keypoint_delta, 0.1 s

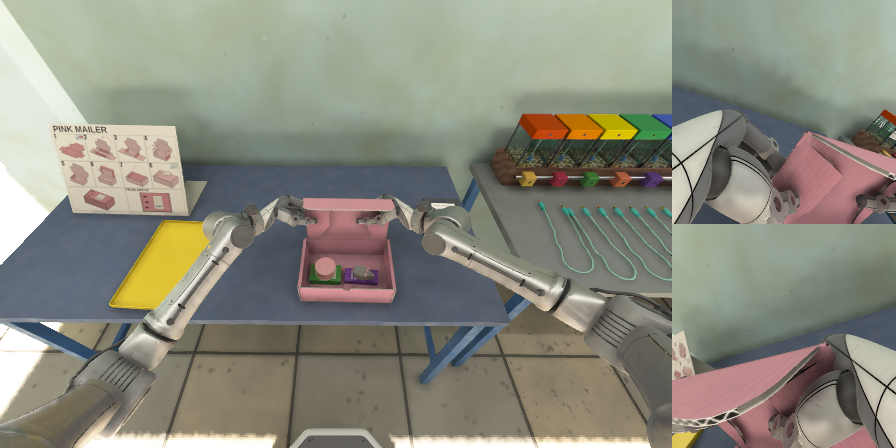R 66 563 524, -90 42 -9, -8 4 100, 0, tips 18 44 132, 24 60 134, 6 61 134, -11 61 130. L -63 563 524, 90 43 -4, -3 -1 -100, 2, tips 18 -44 132, 24 -62 134, 7 -62 134, -11 -62 131. Base. Head 0 48. Camera 729, 0 75 67, 100 0 0

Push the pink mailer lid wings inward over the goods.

R499500500501500498501501498t500500499i500501500m500501500r500500500 L505500500500500503500500494t500492497i500504498m500502499r500502499 B500500500 E501500
